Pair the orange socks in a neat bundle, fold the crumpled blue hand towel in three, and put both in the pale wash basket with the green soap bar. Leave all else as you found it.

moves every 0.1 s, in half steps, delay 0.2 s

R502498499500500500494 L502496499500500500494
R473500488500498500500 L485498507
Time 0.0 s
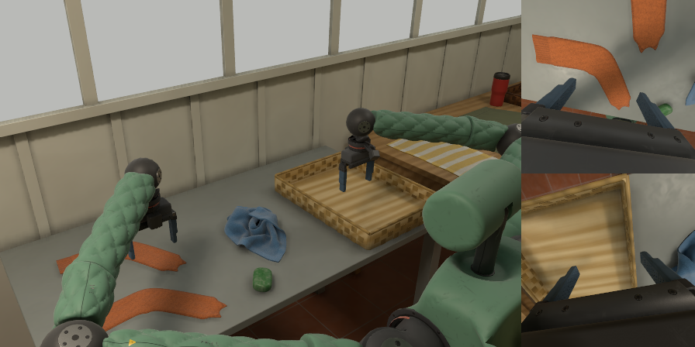C528 R575697602500600500420500440110e700661603 L426696515500600500580500560110e424659390

R425502475500494500488 L460502518500502500490
R389504463500490500500e381482532 L439506526500504500500
R379506461500490500495e372478528 L434510528500504500494
R382504457500490500500e372484523 L435506525
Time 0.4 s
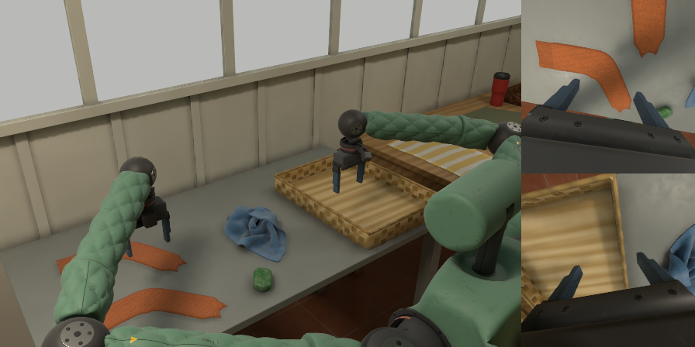C528 R565698599500600500422500438098e693660605 L421696518500600500580500559098e424660392

R384504458501490502494e371486517 L439502526501504502494
R387504459501490502500e373490511 L440502527
R385504460501490502494e369496507 L438504528501504502494
R383504461501490502500e368498501 L436506529
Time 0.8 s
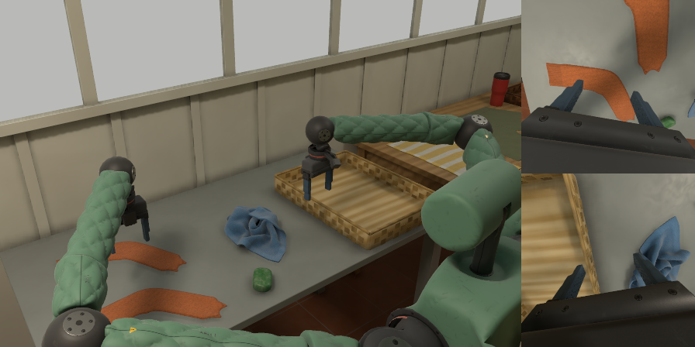C528 R540699591501600500426500432087e668655609 L407698524501600500582500557086e424660398

R381506462501490502494e368498494 L436506529501504502494
R386504462501490502500e370502489 L439504530
R386504462501490502494e372504484 L441502529501504502494
R389504463501490502500e374508478 L442504527
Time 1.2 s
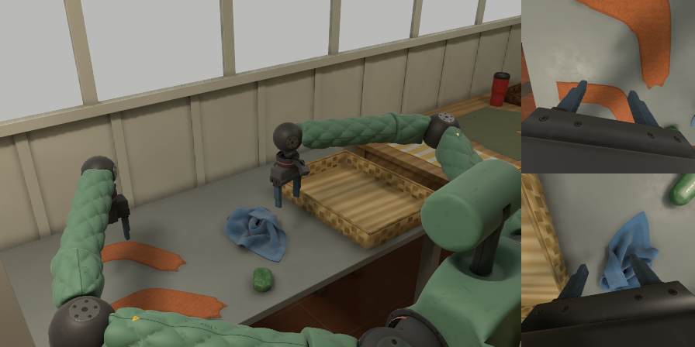C528 R515701583501600500432501427075e642653609 L393700530500600500584500555074e423660406

R388504461501490502494e373510472 L440502527500504500494
R385504460499490503500e371514467 L438502528
R383504461499490503494e372514460 L438504528501504502494
R384504463501492502500e371516453 L438504528
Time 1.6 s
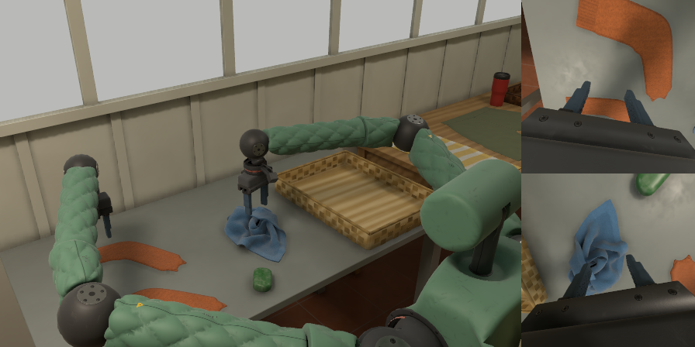C528 R491702574500600500437501422063e617652604 L380702536501600500585499553062e424660416

R386504462501490502495e375516447 L440504527501504502494
R389504463501490502500e377518442 L440502527
R388502461501490502494e375522434 L441502529501504502493
R386502462501490502500e376524425 L441504529
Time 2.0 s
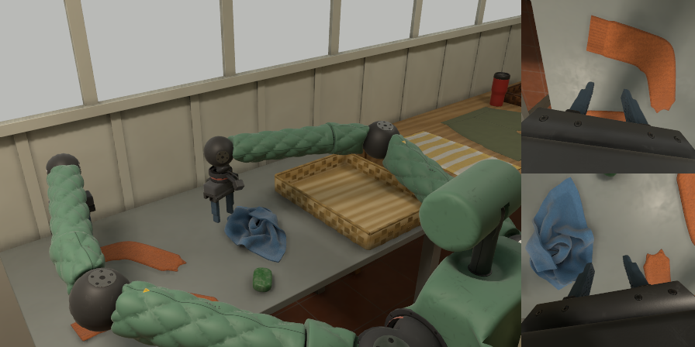C528 R466704566500600500443500418052e593653595 L366704541501600500586499551050e425661427

R384504463501490502494e376526416 L438504528499504503494
R392510466501490502500e383530413 L442508527
R401516466501490502500e389536410 L448516526501504502500
R425540475e410550427 L464540518
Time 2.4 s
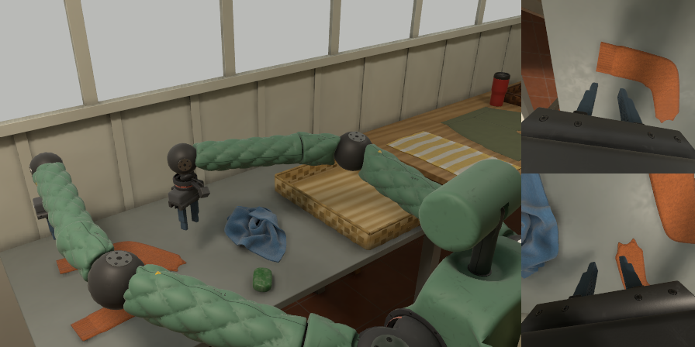C528 R441706558501600500448500414040e570655580 L352706547501600500587499549037e429662444

R453568484e439558453 L480568509
R480568494501498502500e464552475 L492568501
R495534498e477534484 L499534498
hold
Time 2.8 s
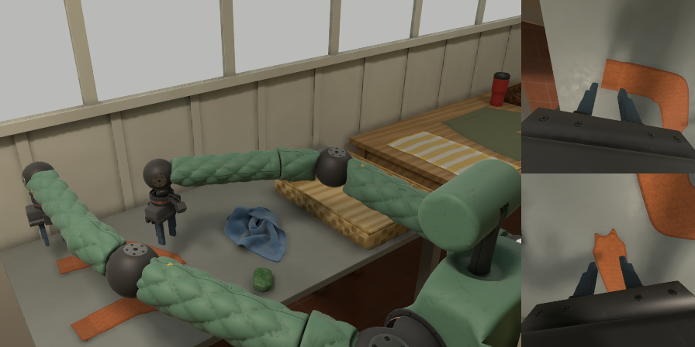C528 R427717553501600500452500412040e554662567 L344717551501600500588499547037e433667458

L509490496
hold
hold
L505500498
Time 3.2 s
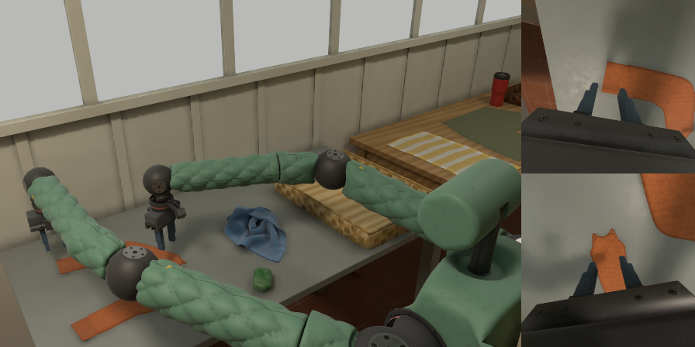C528 R427719553500600500453500412040e554664567 L344719551500600500588500547037e432669458

R503496501
R504494500
hold
hold
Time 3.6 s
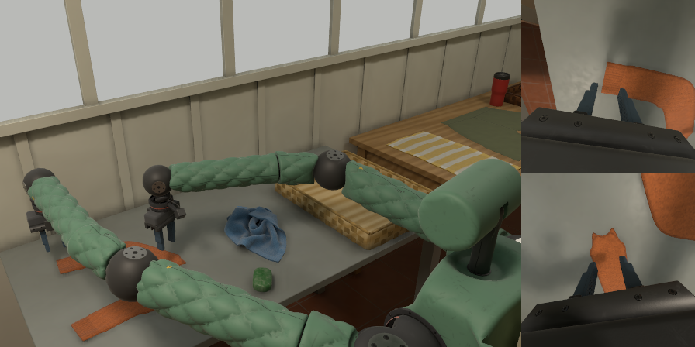C528 R426719553500600500453500412040e553664567 L344719551500600500588500547037e432670458

hold
R506530499500502500500 L510528498
R508560499 L512558497
R508572499 L509570496498500501500
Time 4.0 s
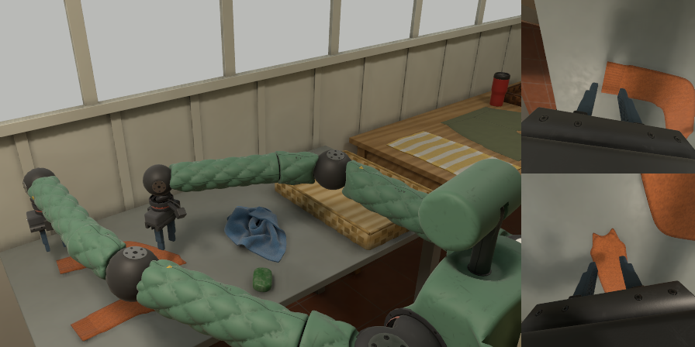C528 R426719553500600500452500412040e554664567 L344719551500600500588500547037e432670458

R504558498e488544492 L506558499
R506546499e487534491 L508544499
R506532499500500500490 L507532497500500500491
R504516498 L510514498
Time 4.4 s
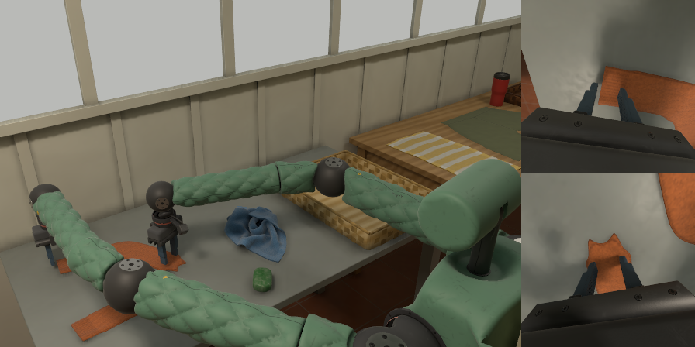C528 R427733553500600500452500412040e554671569 L345734551500600499588500547037e431676456

R502506499500500500490 L512504501500500500482
R503506501500500500490 L510504502
R503504501500500500490 L511502504500500500491
R503504501500500500490 L512502503
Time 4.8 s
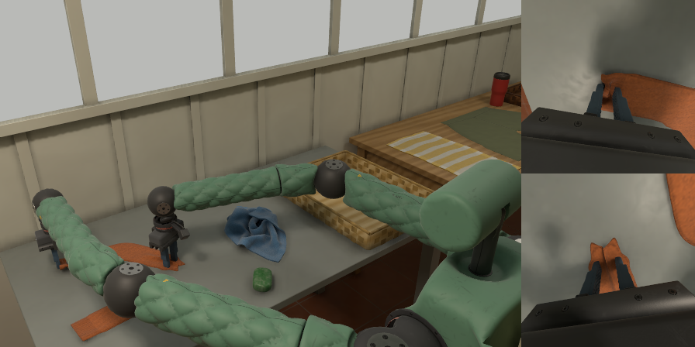C528 R428736553500600500452500412021e554673569 L346736551500600500588500548018e430678455

R502504499500500500492 L512502503500500500495
R502504499500500500494 L514502502498500501495e514510531
L512502503
L510502502
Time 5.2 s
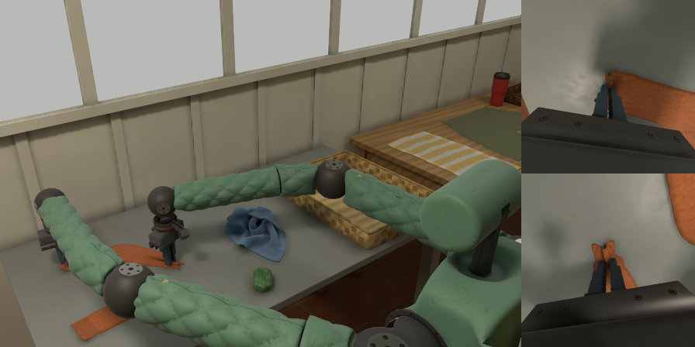C528 R427736553500600500452500412004e554673569 L347736552500600500588500548005e430678455

hold
hold
R511478491 L513476485
R518454481 L520452471
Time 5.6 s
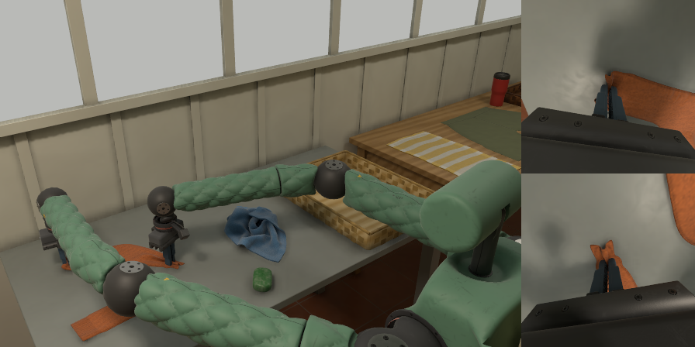C528 R427736553500600500452500412004e554673569 L348736553500600499588500548005e430677455

R524440471 L525438458
R528444465e502482499 L530442451
R533458461500496500500e502482499 L533454443502498499500
R535470456500494500500 L535468438502494499500
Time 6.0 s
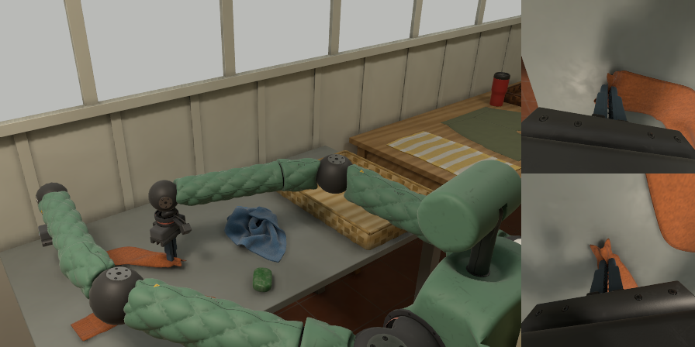C528 R430728549500600500452500412004e556669571 L352728547500600499588501548005e427673445

R538482452497492499500 L538482430500490500500e486496425
R541488446497490499500 L543490421499490498500
R546494442500490500500 L547492415499490498500
R545496440500490500500 L547496415499490498500
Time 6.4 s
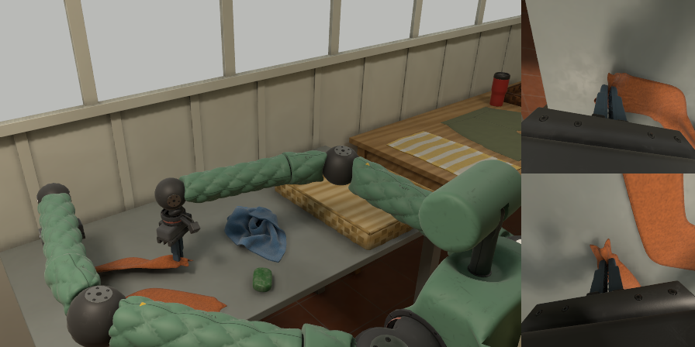C528 R438723540500600500456500410004e560664574 L359723533499600500586501552005e423669425

R546498442500490500500e503502503 L547496415500490500500e495508417
R546498442499490498500e500500500 L547496415500490500500
R546496442499490498500e501506502 L545498416499490498500
R542498443498490501500e498508501 L544500418499490498500
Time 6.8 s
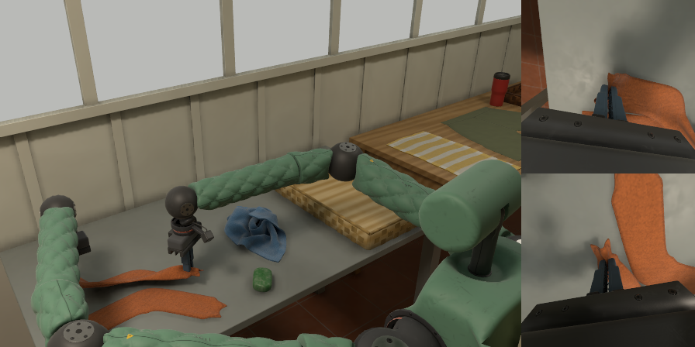C528 R447723527500600501463500407004e563662577 L369723516499600500582501558005e422669402

R540504447500492500500 L542504424499490498500
R537508450500492500500 L538508430499490498500
R530514455500492500500 L530512440
R526520460 L526518446500496500500
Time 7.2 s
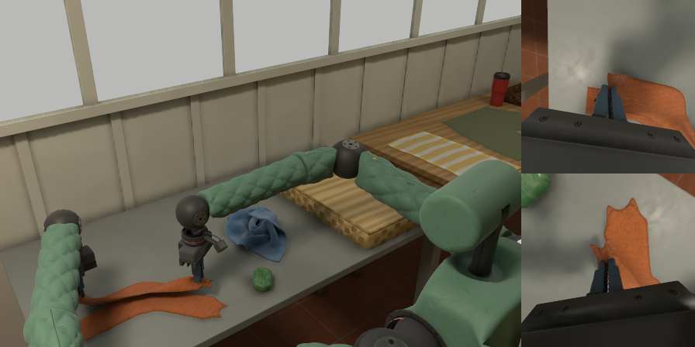C528 R455724516500600501469500405004e565661578 L377723499499600500578500563004e423672383

R520524462 L521524455
R517528466e482522490 L518528461
R512534473e482522490 L512532468
R508534479500500500516e482524490 L508534474500500500516
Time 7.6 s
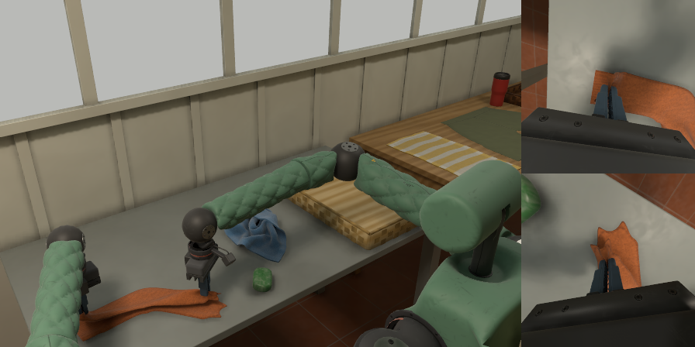C528 R460728507500600500471500404004e565663578 L382728489500600500576500565004e426676370

R505522487e485522491 L501522482
R504506494500500500536e488516492 L495506489500500500531
Re494510496 L491496491
R504492500 L494492492
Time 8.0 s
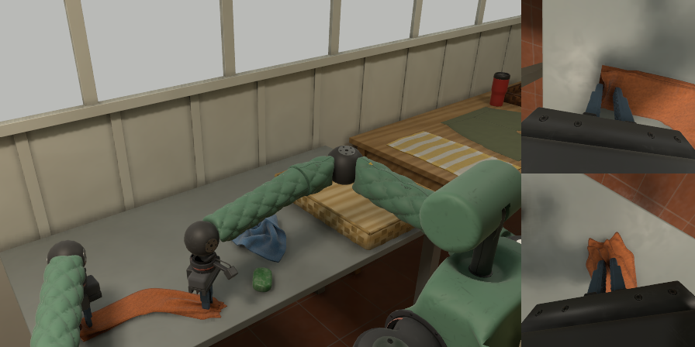C528 R461735504500600501471500404020e563665577 L383735484500600500576500565030e427678365

R504478500 L497476493
R502458499 L499456498
R502446499 L502444499
R505444502498494501500 L504442500499500498507e497482517
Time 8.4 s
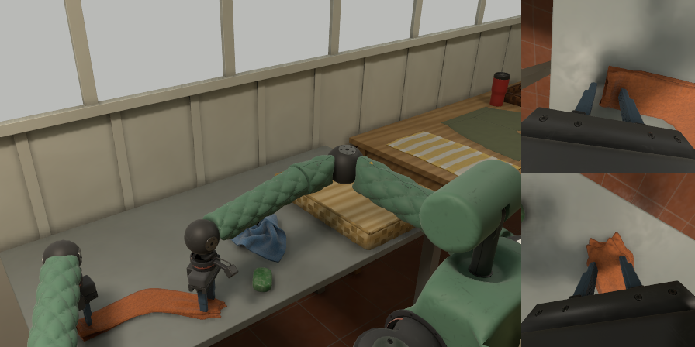C528 R461732504500600500471500404040e563665577 L381732483500600500576500565041e427678364

R517446519500474500500e511484506 L508442503507500490500
R530442537500452500500e526488519 L510442508513500485500
R536440545500438500500e534492526 L509460505510500489500
R538442544500436500500
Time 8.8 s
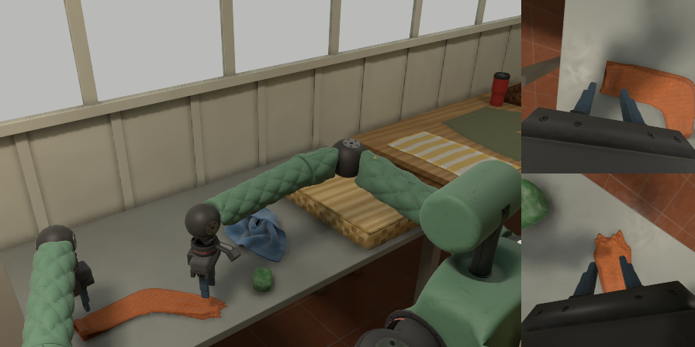C528 R463721506500600500483500401040e566660578 L381721483504600503576495565048e427675365

R539440546500436500500 L503496501
R537446543500440500500
R522466525499462498500
R510484508
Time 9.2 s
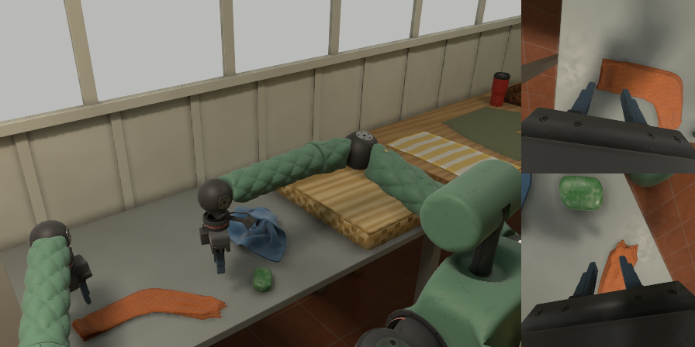C528 R470709516499600500529500404040e575657585 L382718484507600506575490565048e428675364

hold
L502496499
R503498501501500502500
R503498501
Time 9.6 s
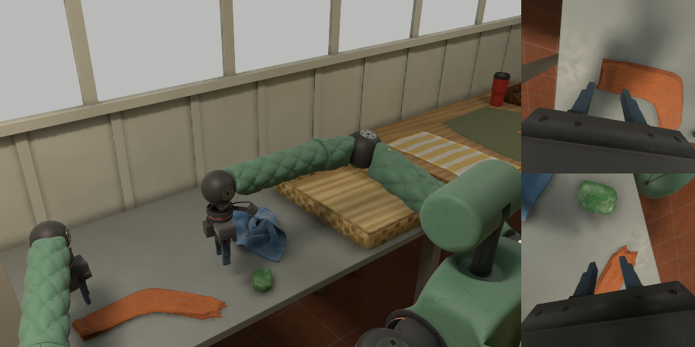C528 R472706518500600500540499408040e578657587 L382718484508600506575490565048e428675364

L504494500
L506492499
L506492499
hold
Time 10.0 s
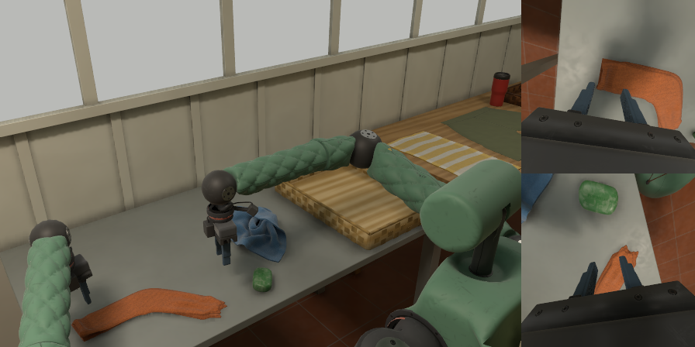C528 R472706518500600500540500408040e578657587 L382717484507600506575490565048e428675364

hold
R503496525500470500500e502510504 L500528500502500499500
R504496551500438500500 L500562500
R503496569500424500500 L500574500
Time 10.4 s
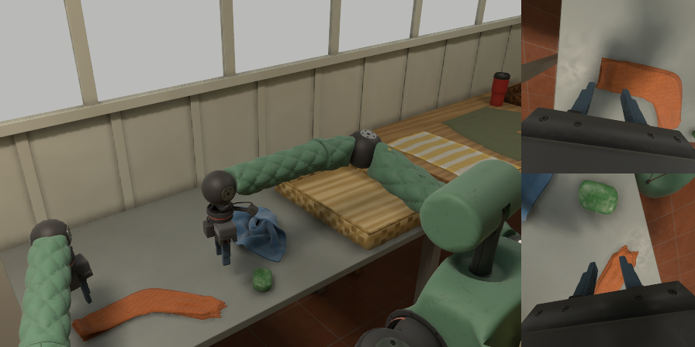C528 R472706518500600500541500409040e578657587 L383717484507600507575490565048e428674364

R504498566500424500497 L501560502
R504496566500424500500e513526514 L502546499
R505496564500422500500e512522512 L503538497500500500488
R505496564501422502500e509522511 L507520501
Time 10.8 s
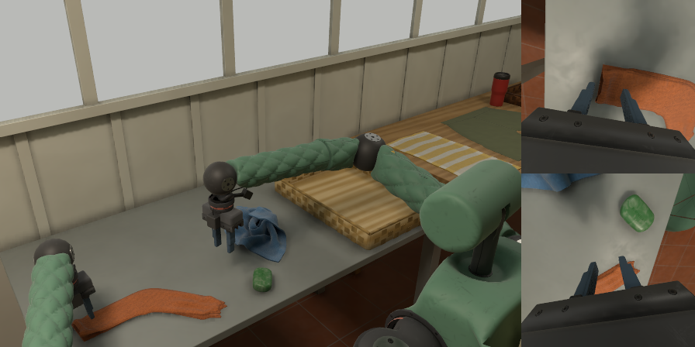C528 R472706532500600499582500443037e583662591 L382732484508599507575489565048e427678364

R504496562501424502500e509526511 L509504505500500500479
R503496565500426500500e506524508 L512498508
R502498567502424499500e505522506 L512498508500500500490
R502498567503422501500e508520507 L512498508500500500490
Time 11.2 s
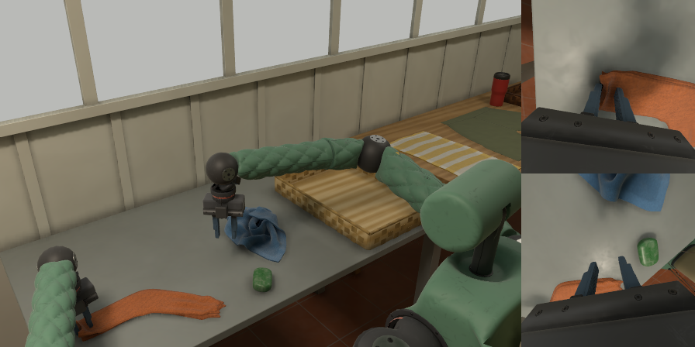C528 R472706545500600499600500494037e587665595 L383736485508599507575489565024e427679364

R503496565501422502497e508520507 L512498508500500500493
R503496565500422500500e507516506 L512498508500500500493
R504496566500424500500 L512500508
R503496565500424500500
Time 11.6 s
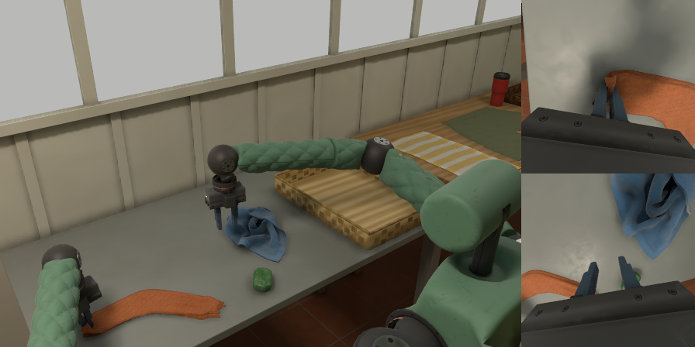C528 R472706559500600500588500548037e591668597 L385736486508599507575489565007e427679364

R503496560500428500500 L508494503
R503498536501454502500 L524466504497506503500
R504498514 L544434509496514506500
L556416512495518509500e497474517
